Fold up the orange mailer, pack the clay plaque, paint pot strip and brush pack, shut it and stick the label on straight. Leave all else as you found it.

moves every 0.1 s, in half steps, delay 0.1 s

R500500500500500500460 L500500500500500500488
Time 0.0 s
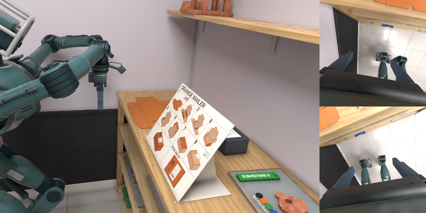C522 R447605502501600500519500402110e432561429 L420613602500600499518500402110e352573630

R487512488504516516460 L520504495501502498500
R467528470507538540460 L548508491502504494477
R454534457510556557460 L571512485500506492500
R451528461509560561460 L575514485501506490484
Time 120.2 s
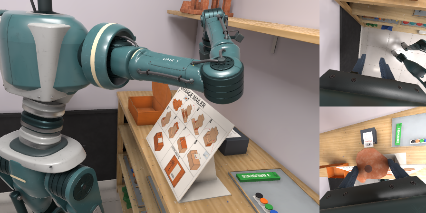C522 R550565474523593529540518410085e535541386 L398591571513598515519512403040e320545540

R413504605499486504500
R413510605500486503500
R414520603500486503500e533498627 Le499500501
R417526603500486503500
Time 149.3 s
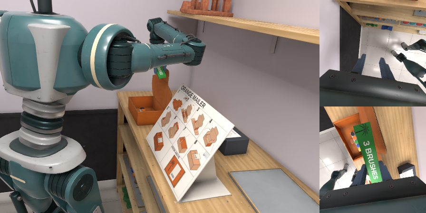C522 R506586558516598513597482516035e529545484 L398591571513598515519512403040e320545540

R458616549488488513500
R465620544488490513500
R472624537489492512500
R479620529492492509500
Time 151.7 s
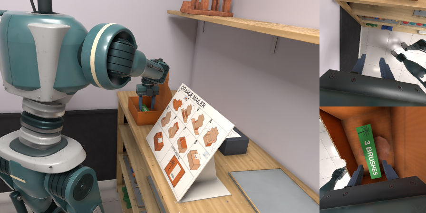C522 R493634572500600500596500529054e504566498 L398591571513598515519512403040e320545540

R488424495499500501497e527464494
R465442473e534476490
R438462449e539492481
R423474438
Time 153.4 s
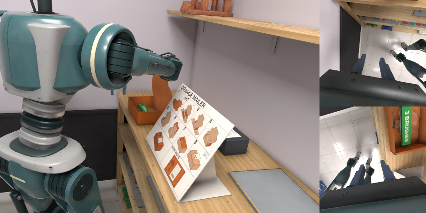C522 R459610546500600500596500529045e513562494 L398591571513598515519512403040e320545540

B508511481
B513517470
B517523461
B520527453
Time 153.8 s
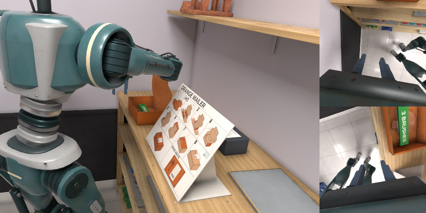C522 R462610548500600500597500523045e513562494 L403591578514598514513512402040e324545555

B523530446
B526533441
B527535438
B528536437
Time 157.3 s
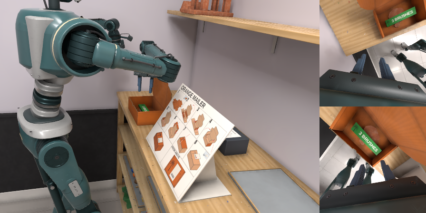C522 R490610561500600500597500477045e512562488 L452591614518598506466512407040e370545627

R545432426504462502500 L591502547492558506500
R562456428504452505500 L590504543492558506500
R585474443505452506500 L586508532492558506500
R600486464504460505500 L585514521494556505500
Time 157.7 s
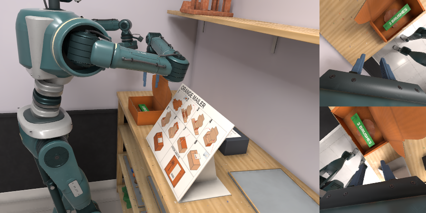C522 R498598548499600503600501501045e517557475 L468592622515599495435506424043e384546628

R603500508503468503500 L588518505494556505500
R588508544501474502500 L591522494495556507503
R553508542 L593522487496548508500
R520504517 L592520483498540507500
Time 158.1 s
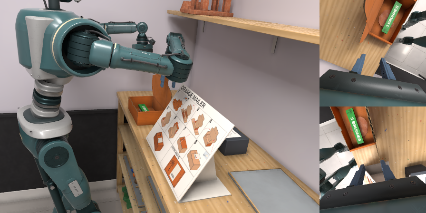C522 R520598549495600504596504527045e518555474 L488595624505599485408498460046e415548619

R503500503502498499500 L565510485500526503500
L529504491
hold
hold
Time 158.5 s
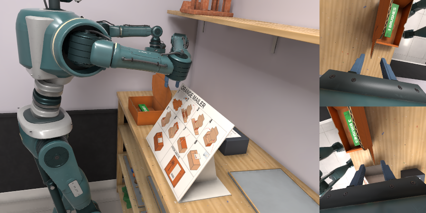C522 R521598550495600504596504528045e518555474 L499597621500599483403496474046e426547611

hold
hold
L500498500
R499502498 L499496498
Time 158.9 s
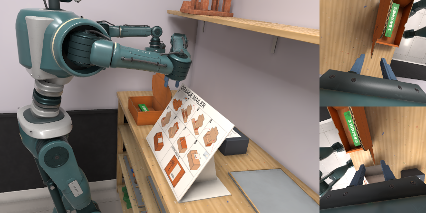C522 R521598550495600504596504528045e518555474 L499597621501599484403496474046e426547611

hold
hold
hold
R500520500500500500494 L503514500500500500495
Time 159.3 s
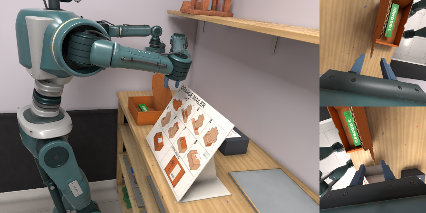C522 R521598550495600504596504528045e518555474 L499597621501599484404496474046e426547611

R500540500 L506528498
R497552500498500501500e497516497 L505538496500500503494
R498546501498500501494 L503536495500500503494
R498528501 L501536494500500500494
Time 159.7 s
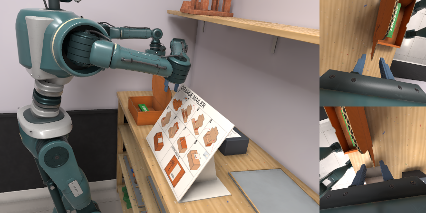C522 R521605550495600504596504528039e517558473 L500601621500599484404496474038e427549610

R498510501500500500494 L499532496500500500494e497510500
L500520497500500500493
R500500500500500500494 L502506499
hold
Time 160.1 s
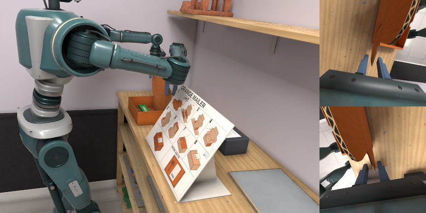C522 R521609550494600503596504528027e517559473 L500608620500599484404495474025e427552610

R500500500500500500494 L500500500500500500494
hold
R500500500500500500495 L500500500500500500494
hold
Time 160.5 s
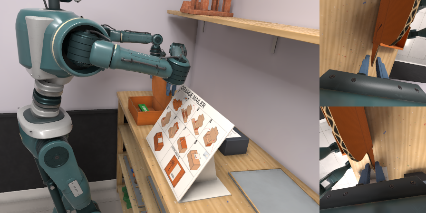C522 R521609550494600503596504528015e517559473 L500608620500599484404495474019e427552609

R500500500500500500497 L500500500500500500496
hold
R500500500500500500497 L500500500500500500497
hold
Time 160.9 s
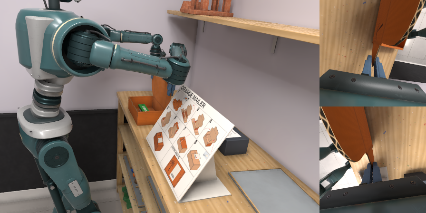C522 R521609550494600503596504528004e517559473 L500608620500599484404495474009e427552609

L500500500500500500497
hold
hold
R487500497500532500504 L488500495502468499504
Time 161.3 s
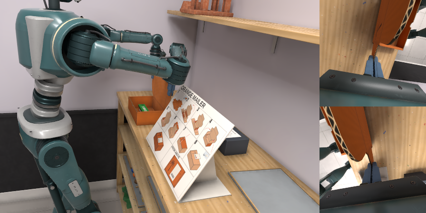C522 R521609550495600503596504528002e517559473 L500608620500599484404496474002e427552610

R476500496497564500500 L478500489503434500500
R469500500497578500500 L473500483503420500500
R468500503497580500500 L476500481503418500500e449498532
R471500509497580500500 L481500477503418500500e461494525
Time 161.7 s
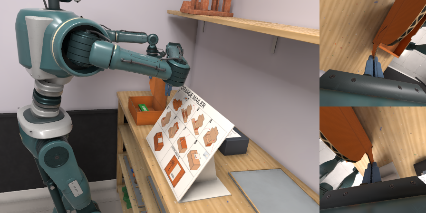C522 R517608549497600504600503493002e517561473 L497608618505599487419497441002e419553616

R472500513496580501500 L484500474501418502500e470494517
R474500516496580501500 L487498472501418502500
R474502519496580501500 L491498471503418500500
R479502522496578501500 L496498470503418500500
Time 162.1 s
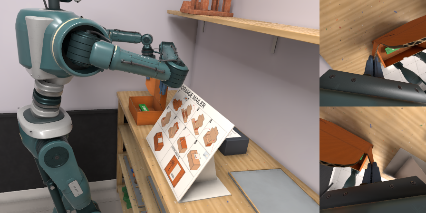C522 R511608552500600503580502440002e516563476 L493608613511599494466498406002e411552620

R481502524497578500500e489504530 L500498469503418500500
R481504524501580494500e489504530 L499500467502418493500
R477508522504574486500e488508526 L496504470504424483500
R472514510509548477500 L485510479505450472500
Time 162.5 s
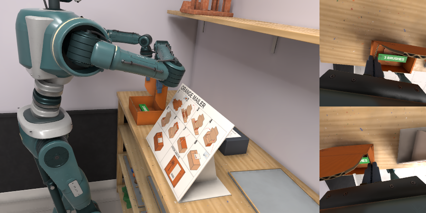C522 R507608557503600502535500406002e513564482 L492608607513599503523500403002e411552620

R470518499511520470500 L476514486508480465500
R471522490512504464500 L471518490511496463500
R473526489511500463500 L472520492511500463500
R475528489511500463500 L474522493511500463500
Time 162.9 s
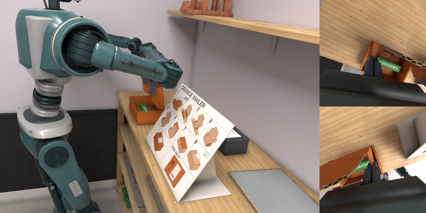C522 R501611557525597507515504401002e512567483 L488611603533593513544497410002e399556624

R477528491512502464500 L474524493510500465500
R480530491512502464500 L476524494510500465500
R481532493511502463500 L479526494509500464500e446526498
R484534493511500463500e480516527 L482528494511500463500
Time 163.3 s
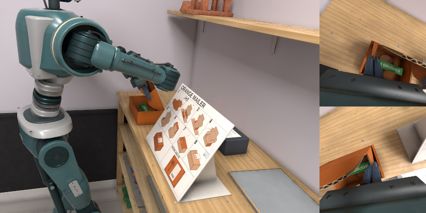C522 R495617556552584516517509402002e509571486 L482617601560577521542493409002e382563625

R486534493509498464500 L483528496513504466500
R493528488494486468500 L485522504521516478500
R499520483481474474500 L488514510529528491500
R501512486483480486500 L494506508523522499500
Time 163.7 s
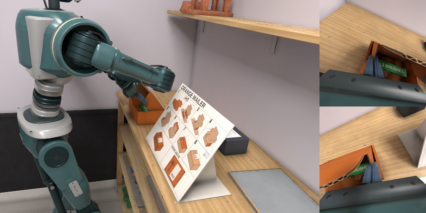C522 R493623554569569521522507403002e506573490 L479622601575561525536494407002e375568624

R502506493
R503504497496498498500
hold
hold
R503504497497500500500
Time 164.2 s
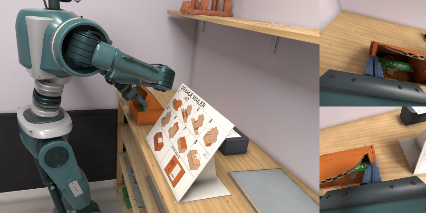C522 R493624553571566523531499405002e507572490 L478623602578558524527503404002e373567624

hold
L501498502
hold
hold
hold
R500500500500500500500
hold
hold
hold
R500500500500500500500
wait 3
